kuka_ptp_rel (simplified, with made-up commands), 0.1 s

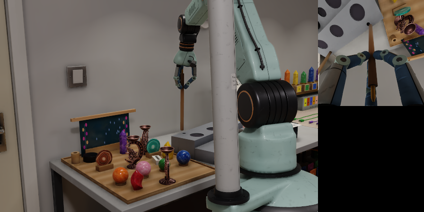R joints 22 23 84 4 58 -61, 543 -211 289, 20 -5 -98, 78 61 13, 10, tips 0 -11 146, 12 7 146, -12 7 147. Torso joints 319. Base. Camera -537 757 469, 78 -60 -18, -62 -79 -2

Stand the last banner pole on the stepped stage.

PTP_REL {A1 0.13, A2 0.03, A3 0.05, A4 0.05, A5 -0.08, A6 -0.16}
GRIP(0.0)
